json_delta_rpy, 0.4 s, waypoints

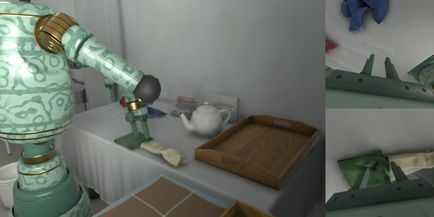R 350 -247 30, 0 -27 -96, -1 -96 27, 61. L 471 93 115, 1 0 -100, -87 -49 -1, 31. Base. Camera -338 -1048 495, 68 66 -31, 68 -73 -5

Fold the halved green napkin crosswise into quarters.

{"right": {"position": {"x": -0.7, "y": -28.7, "z": -0.7}, "rotation": {"roll": -0.1, "pitch": 0.1, "yaw": 0.0}, "grip": 0.52}, "base": {"forward": 0.0, "left": 0.1, "turn_left": 0.0}}
